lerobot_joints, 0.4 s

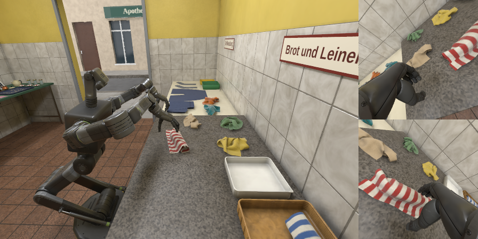R joints 125 28 -96 110 -104 81 -100, 509 -42 108, 0 0 -100, 100 7 0, 90, tips 15 -5 124, 21 99 125, 4 99 125, -12 100 122, -28 100 105. L joints 105 67 -66 125 77 -92 55, 458 268 122, 0 0 -100, -100 0 0, 32, tips 15 -23 124, 21 -70 125, 4 -70 125, -12 -71 122, -28 -73 109. Torso joints 171. Base. Camera 564 -1005 604, 1 91 -41, 100 -3 -3
{"right_j1.pos": 125.0, "right_j2.pos": 28.2, "right_j3.pos": -95.5, "right_j4.pos": 109.8, "right_j5.pos": -104.1, "right_j6.pos": 80.6, "right_j7.pos": -100.5, "right_grip.pos": 94, "right_thumb_x.pos": 15.3, "right_thumb_y.pos": -5.4, "right_thumb_z.pos": 124.1, "right_index_x.pos": 20.9, "right_index_y.pos": 99.5, "right_index_z.pos": 125.2, "right_middle_x.pos": 3.7, "right_middle_y.pos": 99.2, "right_middle_z.pos": 125.3, "right_ring_x.pos": -12.3, "right_ring_y.pos": 100.2, "right_ring_z.pos": 122.0, "right_little_x.pos": -27.6, "right_little_y.pos": 99.8, "right_little_z.pos": 104.8, "left_j1.pos": 105.2, "left_j2.pos": 67.2, "left_j3.pos": -65.9, "left_j4.pos": 125.1, "left_j5.pos": 76.7, "left_j6.pos": -92.2, "left_j7.pos": 55.2, "left_grip.pos": 33, "left_thumb_x.pos": 15.1, "left_thumb_y.pos": -23.4, "left_thumb_z.pos": 124.3, "left_index_x.pos": 20.9, "left_index_y.pos": -70.1, "left_index_z.pos": 125.5, "left_middle_x.pos": 4.2, "left_middle_y.pos": -70.4, "left_middle_z.pos": 125.2, "left_ring_x.pos": -12.2, "left_ring_y.pos": -70.7, "left_ring_z.pos": 121.6, "left_little_x.pos": -27.7, "left_little_y.pos": -73.0, "left_little_z.pos": 109.4, "t1.pos": 170.8, "forward.pos": 0.0, "left.pos": 0.0, "turn_left.pos": 0.0}

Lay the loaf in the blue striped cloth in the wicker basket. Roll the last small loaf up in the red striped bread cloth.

{"right_j1.pos": 124.6, "right_j2.pos": 27.1, "right_j3.pos": -95.6, "right_j4.pos": 107.8, "right_j5.pos": -103.7, "right_j6.pos": 80.5, "right_j7.pos": -101.4, "right_grip.pos": 93, "right_thumb_x.pos": 15.4, "right_thumb_y.pos": -5.3, "right_thumb_z.pos": 124.1, "right_index_x.pos": 20.8, "right_index_y.pos": 98.8, "right_index_z.pos": 124.8, "right_middle_x.pos": 3.8, "right_middle_y.pos": 99.4, "right_middle_z.pos": 125.2, "right_ring_x.pos": -12.2, "right_ring_y.pos": 100.2, "right_ring_z.pos": 122.1, "right_little_x.pos": -27.6, "right_little_y.pos": 100.0, "right_little_z.pos": 104.9, "left_j1.pos": 105.2, "left_j2.pos": 67.0, "left_j3.pos": -66.0, "left_j4.pos": 125.1, "left_j5.pos": 76.7, "left_j6.pos": -92.2, "left_j7.pos": 55.3, "left_grip.pos": 33, "left_thumb_x.pos": 15.0, "left_thumb_y.pos": -23.3, "left_thumb_z.pos": 124.8, "left_index_x.pos": 21.1, "left_index_y.pos": -70.8, "left_index_z.pos": 124.7, "left_middle_x.pos": 3.7, "left_middle_y.pos": -70.9, "left_middle_z.pos": 125.5, "left_ring_x.pos": -12.2, "left_ring_y.pos": -70.7, "left_ring_z.pos": 121.5, "left_little_x.pos": -27.6, "left_little_y.pos": -73.0, "left_little_z.pos": 109.4, "t1.pos": 170.8, "forward.pos": 0.0, "left.pos": -0.1, "turn_left.pos": 0.0}
